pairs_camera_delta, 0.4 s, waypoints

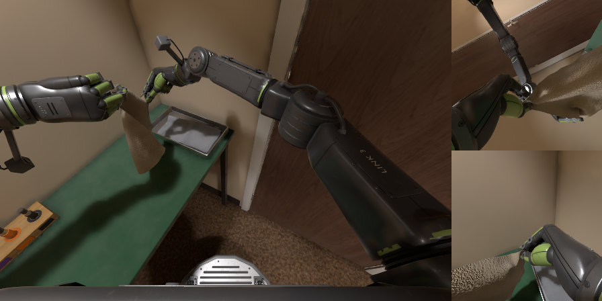R -243 -166 566, -66 68 31, -48 -70 53, 0, tips 16 41 126, 25 51 126, 6 51 126, -10 43 56, -22 42 51. L -229 -122 384, 24 -57 78, -97 -20 15, 0, tips 15 -41 124, 25 -50 126, 6 -52 125, -10 -43 56, -22 -42 51. Base. Head 0 52. Camera 553, 0 -62 -79

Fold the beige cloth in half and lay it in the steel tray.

R: position x=-13 y=+45 z=+0 rotation rx=-3.8 ry=-5.7 rz=+3.2 thumb thumb_x=+1 thumb_y=+16 thumb_z=-6 index index_x=-3 index_y=-9 index_z=-3 middle middle_x=+0 middle_y=-7 middle_z=-3 ring ring_x=+0 ring_y=+0 ring_z=+0 little little_x=+1 little_y=-1 little_z=+1 | L: position x=+4 y=+3 z=-2 rotation rx=-1.9 ry=-0.3 rz=+0.2 thumb thumb_x=+2 thumb_y=-11 thumb_z=-5 index index_x=-3 index_y=+7 index_z=-3 middle middle_x=-1 middle_y=+6 middle_z=-3 ring ring_x=+0 ring_y=+0 ring_z=+0 little little_x=+0 little_y=+0 little_z=+0 | base forward=+0 left=+0 turn_left=+0.0 | head pan=-0.1 tilt=-0.1
